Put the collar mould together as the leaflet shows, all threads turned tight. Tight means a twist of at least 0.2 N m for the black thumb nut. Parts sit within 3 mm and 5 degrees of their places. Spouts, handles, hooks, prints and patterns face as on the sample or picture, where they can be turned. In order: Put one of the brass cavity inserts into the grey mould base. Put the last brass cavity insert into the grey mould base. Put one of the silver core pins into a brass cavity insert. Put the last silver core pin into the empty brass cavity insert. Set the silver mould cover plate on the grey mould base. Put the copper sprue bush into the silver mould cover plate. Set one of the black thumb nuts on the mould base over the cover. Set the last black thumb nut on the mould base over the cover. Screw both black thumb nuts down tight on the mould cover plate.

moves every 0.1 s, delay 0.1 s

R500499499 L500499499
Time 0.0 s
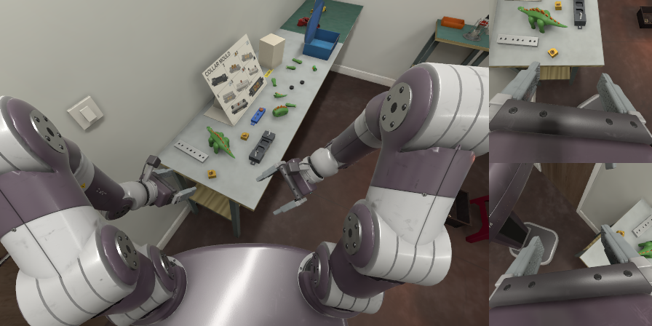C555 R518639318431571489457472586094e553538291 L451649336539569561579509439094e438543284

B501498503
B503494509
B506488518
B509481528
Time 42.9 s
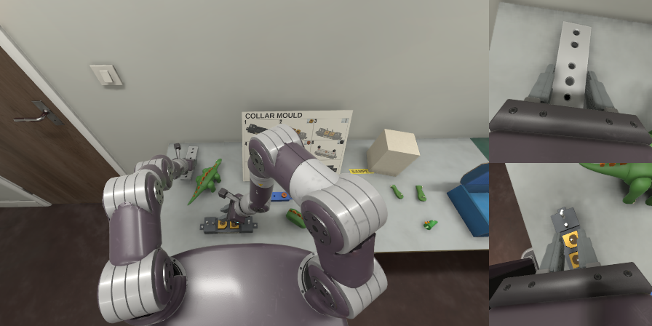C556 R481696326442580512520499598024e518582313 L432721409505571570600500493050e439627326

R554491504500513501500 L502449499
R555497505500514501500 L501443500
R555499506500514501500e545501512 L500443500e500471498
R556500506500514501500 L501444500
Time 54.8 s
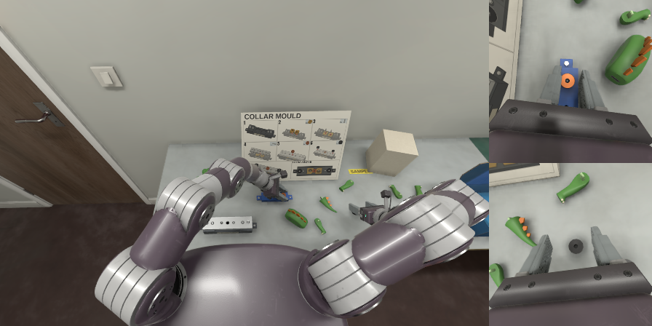C555 R626714342493575566599500510064e611605294 L549720358567574494489503401031e488624323

hold
L499499496
L499491497
L498480496
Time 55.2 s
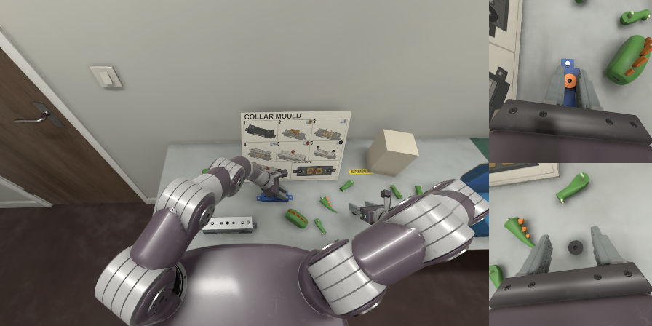C556 R626715341493575566599500511064e611605293 L548720357566575493488501401022e488623323

L495465495
L491457494
L480461489499502500500
L468471482
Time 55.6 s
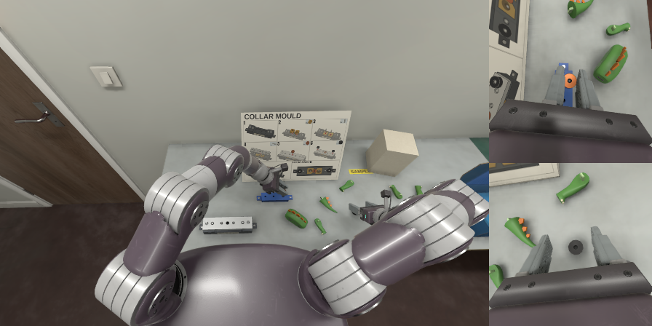C555 R626715342493575566599500511064e611605294 L545705356566575493488501401022e487609323

L459483478499502500500
L455493475499503500500
L454498474499503500500
L454499474499503500500
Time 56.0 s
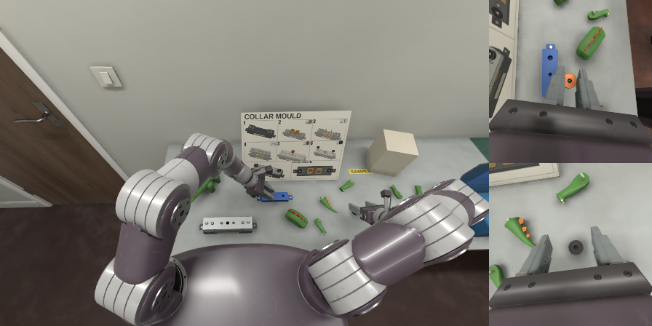C555 R626714342493575566599500511064e611605294 L528699347566575490485500401022e478597321

L455499474500503500500
L454499474500503500500
L454499474499503501500
L454500474499503501500
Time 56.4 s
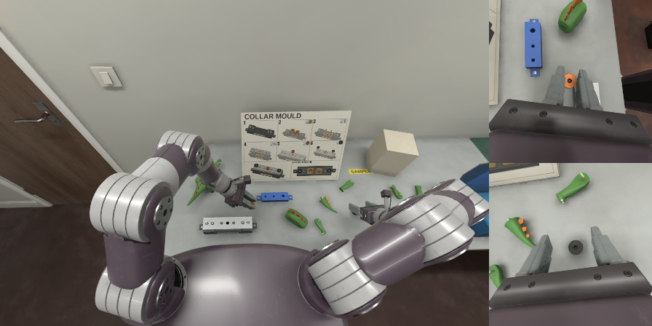C555 R626714342493575566599500511064e611605294 L508699336566575488481500402022e466592320

L454500474499503500500
L457502476499503500500
L466510481
L477517486500502501500
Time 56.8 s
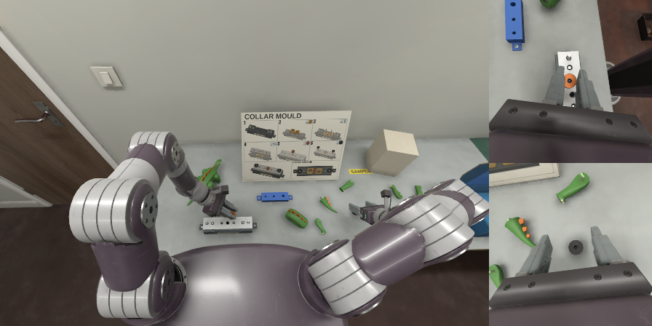C555 R626714342493575566599500511064e611605294 L490700327565574485478500402022e453590319

L488517492
L495512497
L498506498
hold
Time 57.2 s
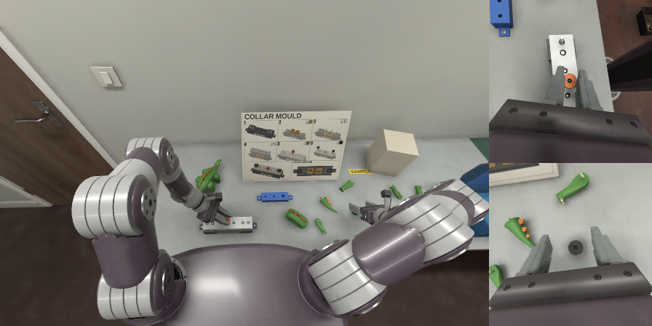C555 R626715342493575566599500511064e611605294 L486707324564575484477499403022e449596320

hold
hold
R500506499500500500484 L499502501
R502514499 L500505502501500499500
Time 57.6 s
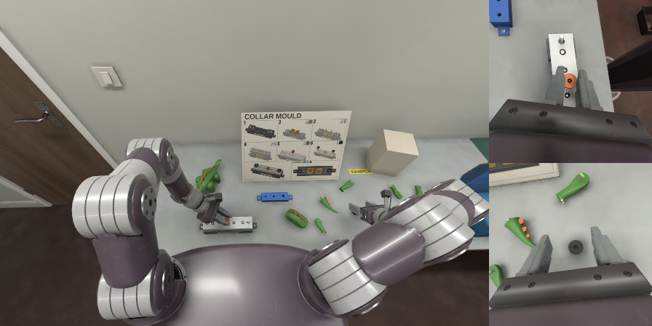C555 R626715342493575566599500511064e611605294 L486707324564575484477499403022e449596320

R502518498 L500509501
R501519498 L499511499
R500515499 L499511498
R499510499 L499510499
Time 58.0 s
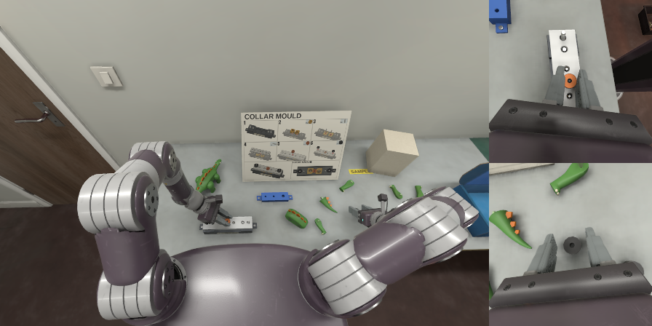C555 R627723341492575566599501511048e612613293 L486711324565575485477500403022e448600320

R499504499 L499506499
hold
hold
hold
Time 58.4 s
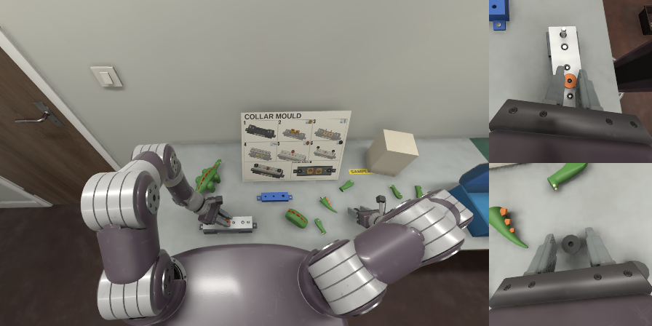C555 R627725341493575566599500511048e612616294 L486713325565574484477500403022e448603321

R499499499500500499460 L499502499500500501520
R499498499500500499460
R499498499500500500460 L500501499501500500500
R499498499501500500490
R499499499501500500490 L499494499
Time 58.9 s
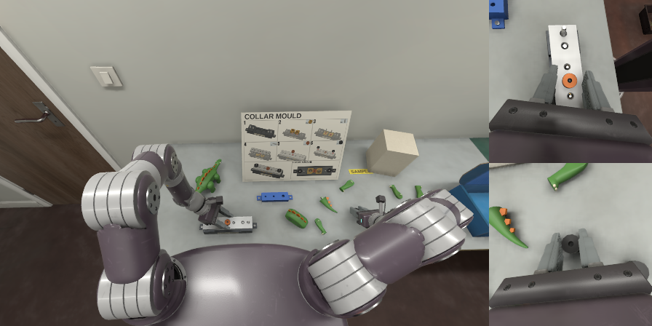C555 R627725341493575566599500510028e612616293 L486714324565575485477500403042e449603321

R500499499500500500490 L499484499
R500493500 L493477500500495500500
R499482499 L484475500500486499500
R498469499 L474479499500477499500
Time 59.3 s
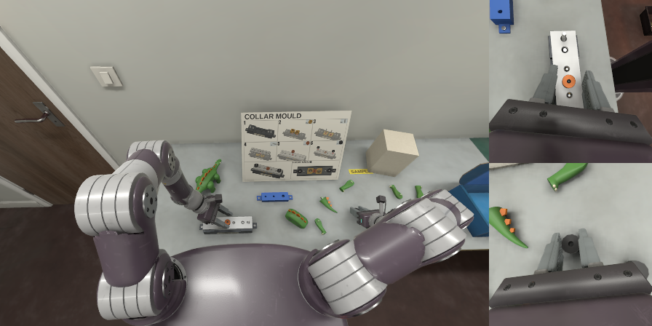C555 R627724341493575566599500510028e612615293 L485708325565575487480501402042e447597319

R499456499 L468487499499472499500
R496448499500499500500 L465493500499470498500
R492447499500498500500 L465495501500469499500
R480454498500495501500 L465495503500468499500
